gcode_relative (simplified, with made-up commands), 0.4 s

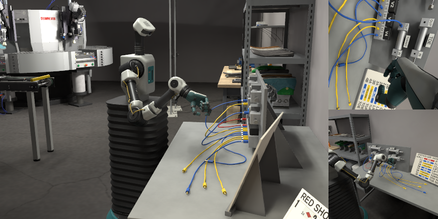R 567 -431 232, 48 -64 -60, 72 68 -14, 13, tips 18 27 107, 17 67 108, 6 43 74, -10 40 66, -22 39 59. Base. Camera 1060 -2034 651, -39 89 -22, 92 40 -1

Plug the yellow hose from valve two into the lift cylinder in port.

G91 G1 X-20.6 Y-73.8 Z-23.5 A1.5 B-1.3 C-15.7 S13.1
